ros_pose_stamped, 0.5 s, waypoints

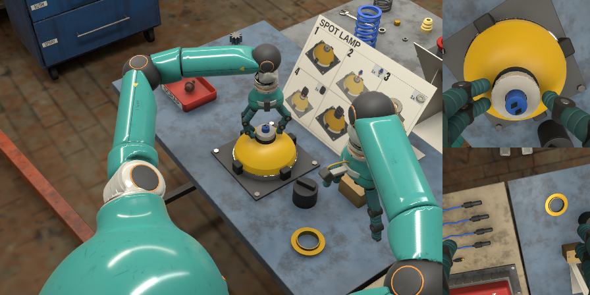R 439 -21 320, 0 0 -100, 0 100 0, 126, tips 0 -75 146, 12 74 147, -12 74 147. L 497 424 116, 1 -1 -100, 91 -41 2, 56, tips 0 37 145, 12 -36 146, -12 -36 146. Base. Camera -66 -562 1193, 28 65 -71, 90 -43 -3
right_pose: {position: {x: 0.4391, y: -0.0210, z: 0.3197}, orientation: {x: 0.001, y: 1.000, z: 0.001, w: 0.000}}
right_gripper: {position: 0.1261}
right_thumb: {thumb_x: 0.0000, thumb_y: -0.0749, thumb_z: 0.1456}
right_index: {index_x: 0.0115, index_y: 0.0736, index_z: 0.1467}
right_middle: {middle_x: -0.0115, middle_y: 0.0737, middle_z: 0.1467}
left_pose: {position: {x: 0.4968, y: 0.4240, z: 0.1156}, orientation: {x: 0.840, y: 0.543, z: 0.002, w: 0.009}}
left_gripper: {position: 0.0555}
left_thumb: {thumb_x: 0.0000, thumb_y: 0.0369, thumb_z: 0.1451}
left_index: {index_x: 0.0115, index_y: -0.0358, index_z: 0.1464}
left_middle: {middle_x: -0.0115, middle_y: -0.0357, middle_z: 0.1462}
base: {forward: 0.0000, left: 0.0000, turn_left: 0.000}

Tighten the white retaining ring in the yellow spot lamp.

right_pose: {position: {x: 0.4392, y: -0.0209, z: 0.3196}, orientation: {x: 0.001, y: 1.000, z: 0.001, w: 0.000}}
left_pose: {position: {x: 0.4965, y: 0.4253, z: 0.1160}, orientation: {x: 0.433, y: 0.902, z: -0.002, w: 0.007}}
left_gripper: {position: 0.0563}
left_thumb: {thumb_x: 0.0000, thumb_y: 0.0368, thumb_z: 0.1451}
left_index: {index_x: 0.0115, index_y: -0.0363, index_z: 0.1464}
left_middle: {middle_x: -0.0115, middle_y: -0.0364, middle_z: 0.1462}
base: {forward: -0.0006, left: 0.0005, turn_left: 0.001}
